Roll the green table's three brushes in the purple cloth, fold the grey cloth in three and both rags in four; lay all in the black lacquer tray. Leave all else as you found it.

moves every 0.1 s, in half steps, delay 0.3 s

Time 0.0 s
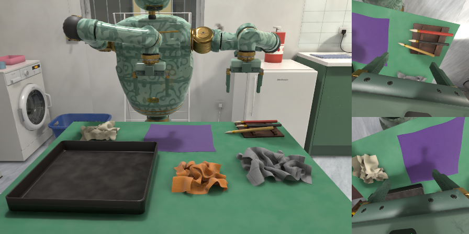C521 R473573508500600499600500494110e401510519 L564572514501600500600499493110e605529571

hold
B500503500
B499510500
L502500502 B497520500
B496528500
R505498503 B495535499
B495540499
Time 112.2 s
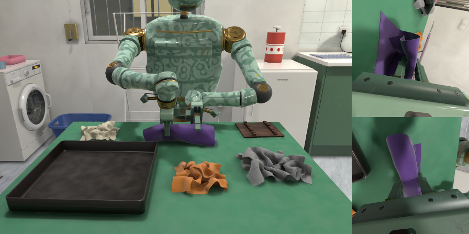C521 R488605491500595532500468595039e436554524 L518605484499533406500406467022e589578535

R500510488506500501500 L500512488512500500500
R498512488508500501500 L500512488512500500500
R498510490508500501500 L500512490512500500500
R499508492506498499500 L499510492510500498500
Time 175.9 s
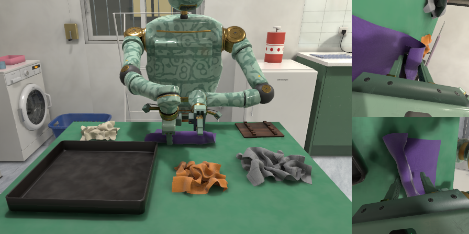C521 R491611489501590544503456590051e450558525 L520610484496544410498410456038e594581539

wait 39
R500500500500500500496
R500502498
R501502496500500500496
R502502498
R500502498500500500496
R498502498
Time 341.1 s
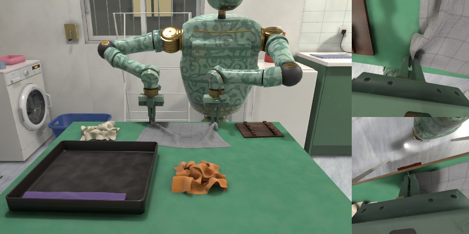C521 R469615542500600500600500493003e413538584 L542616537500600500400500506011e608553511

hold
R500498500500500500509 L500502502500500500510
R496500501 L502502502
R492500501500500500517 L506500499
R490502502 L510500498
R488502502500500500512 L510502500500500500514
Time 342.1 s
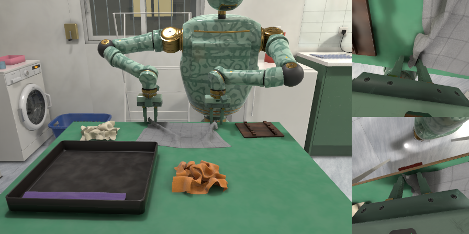C521 R466616543500600500600500494036e413537586 L543616537500600500400500507035e610554511

R487488498 L511488496
R489476494 L509476494
R492464491 L508464490
R494456487 L507456484
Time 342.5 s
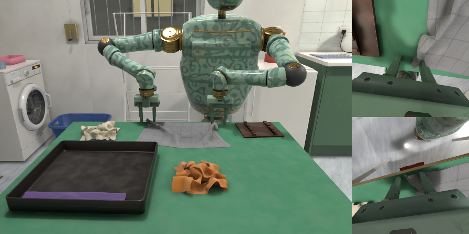C521 R463616543500600500600500494048e412535588 L546616537500600500400500507047e613554511

R500456486 L504456477
R507460484 L503458469
R515460481 L501458457
R521460480 L499456449e513474496
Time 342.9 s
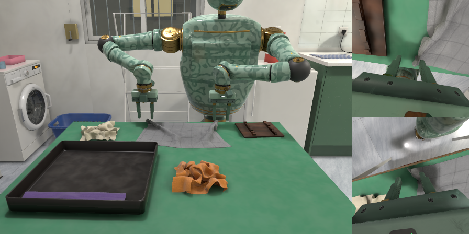C521 R461608541500600500600500494048e412532590 L548609535500600500400500507047e615547510

R525462481 L499458447
R524466484 L499464449
R520472486 L501470457
R516478489 L500476467
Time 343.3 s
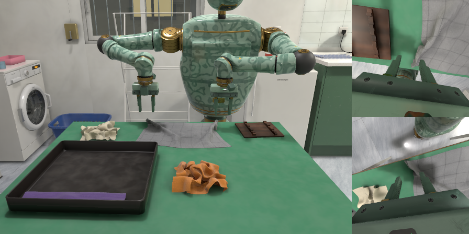C521 R464599537500600500600500493048e412532587 L548600526500600500400500507047e617540508

R509488494 L499486482
hold
hold
hold
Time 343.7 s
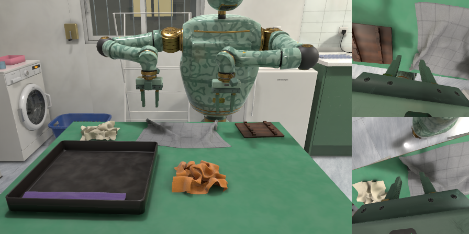C521 R468593534500600500600500494048e413534581 L548593516500600500400500507047e619536508

R503498495500492500500 L500500502500494500500
R506498491500486500500 L501500504500486500500
R508498488500482500500 L501500504500482500500
R508498488500478500503 L501500504502482500500
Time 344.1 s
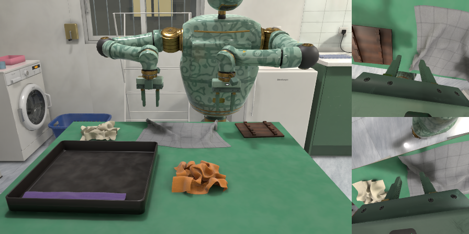C521 R469593533500600500600500494048e413534580 L548592516500600500400500506047e619535508

R508498486500476500500 L501500504502480500500
R509498484500476500500 L501500504500478500500
R509498484500474500500 L501500504500476500500
R509496484500474500500 L501500504502476498500
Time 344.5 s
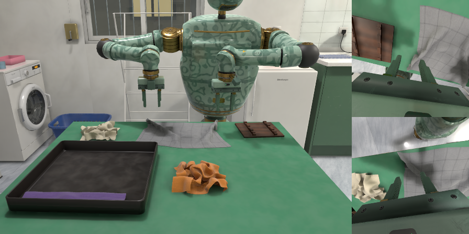C521 R470592531500600500600500509051e414535577 L548593516500600501400500493047e619534507

R511496482500472498500 L501500506502476498500
R511498480500470500503 L499500506500474500500
R511498482500468500500 L499500506500472500500
R513496481500468500500 L501500506502472500500
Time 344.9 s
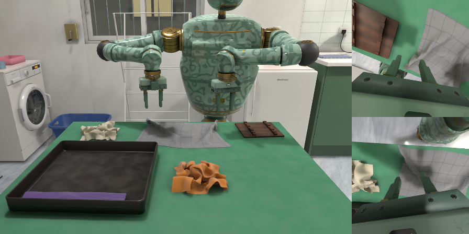C521 R472592527500600500596500529051e415537572 L548593517501600501403501475047e618532507

R513496480500468500500 L501500506502472500500
R514498477498466498500 L501502506502470500500
R513498480498466498500 L501502506502470500500
R513496481500466500500 L501500506500470498500
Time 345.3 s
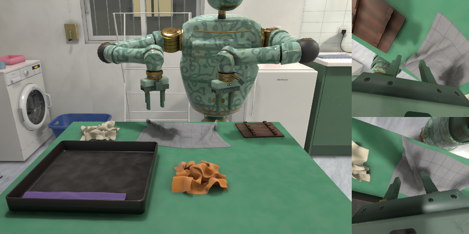C521 R475591522500600501586500551054e417539567 L548593518501600502411502455047e618530507

R515496479500466500500 L501500506500470498500
R514498477500464500503 L501500506502468500500
R517498479500464500500 L501500506502468500500e500500500
R517496479500464500500 L501502506502468500500
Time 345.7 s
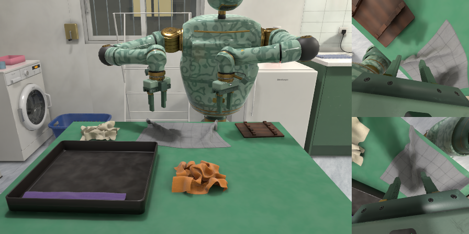C521 R478591518500600500569500572054e420541562 L548593519501600503424503435047e618528507

R517498479500464500500 L501502506502468498500
R517498481498466500500 L501500506502468498500
R517498481500466498500 L499500508502468500500
R517498483500464500503 L499502508502470500500
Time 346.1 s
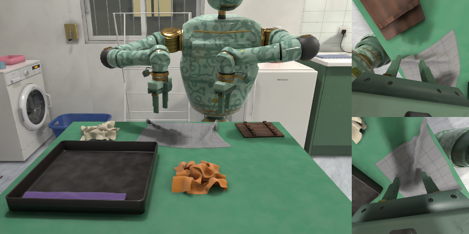C521 R481590513500600500547500588057e423543556 L548594520501600505442504418047e618527507

R519498482500464500500 L501502506500470498500
R519498482500466500500 L501500506500470498500
R519498482498466500500 L501502508502470500500
R522500484498466498500 L501502508502470500500
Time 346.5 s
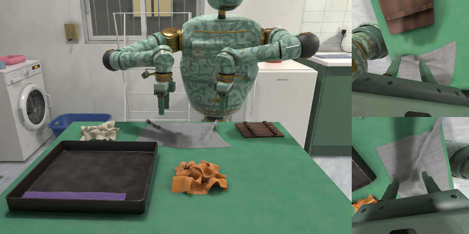C521 R485590508500600500521500598060e427545551 L548594522501600506463506407047e617525507

R522500484500468498500 L501502506502472498500
R524500486500468500500 L499502506502472498500
R530500485500466500500 L497502509502470498500
R534502484500466500500 L500502510504470497500
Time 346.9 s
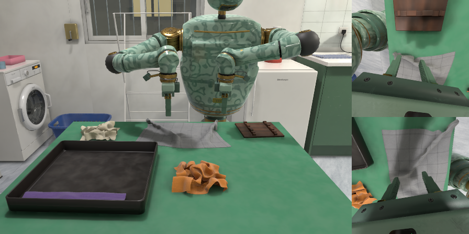C521 R490590504500600500495500600060e431547546 L548595523500600507486507401047e617523507

R536504484500466500500 L498502511504468497500
R540504485498464500500 L497502509502468498500
R544506482498464500500 L495502509504468497500
R546506482500464498500 L496502511503470495500
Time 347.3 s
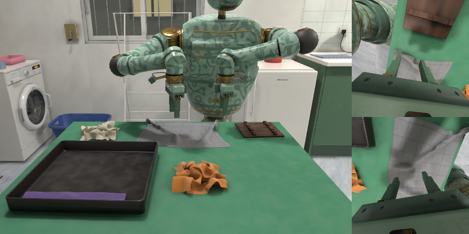C521 R496591501500600500469500595060e436549541 L548596525501600509509509401047e616521507

R546508484500464498500e543524478 L496504511503468495500
R548508483500464500500e547524478 L496504511503468495500
R548508483500464500500 L495504509504468497500
R550508485498464500500 L494504509504468497500
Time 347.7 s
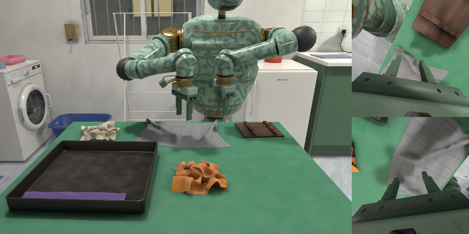C521 R506592496500600500444500583060e445552535 L547596527501599511534510406047e613519507

R550510485498464498500 L494504511503468495500
R548512485500464498500 L494504511503468495500
R546512486500466500500 L495506509503470495500
R547512488498466500500 L495506509503470495500
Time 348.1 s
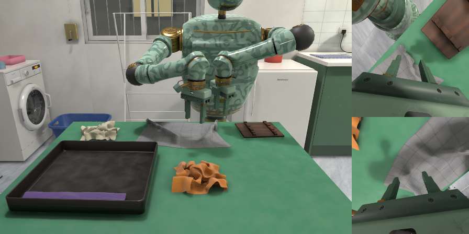C521 R517594493500600500423500564060e455556530 L546598529501599514556511418047e611518507

R545512488498466498500 L496506511503470495500
R541512489500466498500e548524498 L494506511503472495500e494502499
R539512489500468500500e549524500 L495506509503472495500e494504499
R537514489498468500500 L495506509503472495500
